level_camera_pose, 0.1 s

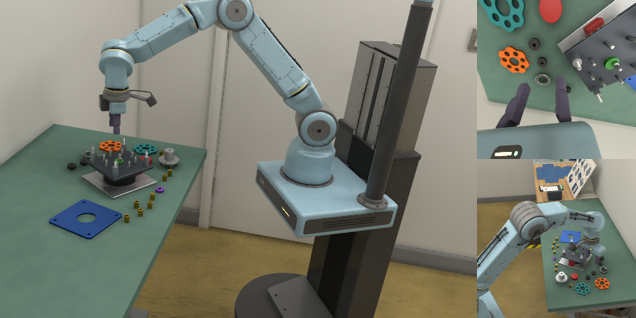R -269 586 1315, -1 100 1, 40 1 -92, 44. Base. Camera 692, 5 44 90, 99 -11 0
R433646579499600501540501408044 B500500500

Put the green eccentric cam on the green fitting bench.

R437644566500600501540501408032
